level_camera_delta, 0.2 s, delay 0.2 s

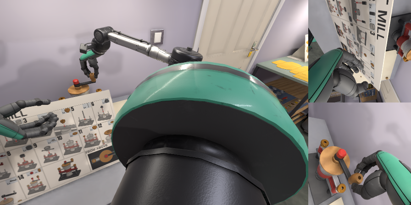R -288 326 610, -1 100 4, -93 -3 37, 20, tips 15 27 124, 23 62 125, 6 62 125, -10 43 56, -22 42 51. L -301 281 303, 54 17 83, 4 -98 18, 30, tips 15 -24 124, 21 -69 126, 4 -69 125, -12 -70 122, -28 -72 109. Base. Head -73 38. Camera 565, 3 62 78, 100 -4 0

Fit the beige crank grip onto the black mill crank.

R503500493500500500485t503515496i499492498m500496498r500499500l500500500 L500500500500500500501t500500500i500501500m500500500l500500500 B500500500
